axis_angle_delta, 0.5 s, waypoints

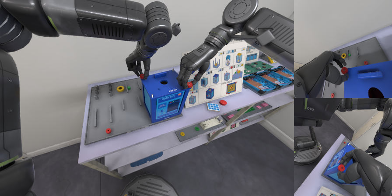R 490 -79 221, 1 -1 -100, -51 86 -1, 26, tips 15 27 124, 23 67 125, 6 67 125, -10 40 66, -21 39 59. L 524 121 218, 1 -2 -100, -63 -77 1, 26, tips 15 -26 124, 24 -67 126, 6 -67 126, -10 -41 66, -21 -39 60. Base. Head 12 38. Camera 156 16 471, 67 16 -73, 20 -98 -3

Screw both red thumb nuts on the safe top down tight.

right position: 0.0 0.0 0.1; rotation: -0.06 0.00 1.00 7.5; gripper: 2.6; thumb: 0.0 0.0 0.0; middle: 0.0 -0.1 0.0; ring: 0.0 0.0 0.0; little: 0.1 0.0 0.0
left position: -0.1 -0.1 0.0; rotation: 0.05 0.05 1.00 7.4; gripper: 2.6; thumb: 0.0 0.0 0.0; index: 0.0 0.0 0.0; middle: 0.0 0.0 0.0; ring: 0.0 0.0 -0.1; little: 0.0 0.0 0.0
base: 0.0 0.0 0.0
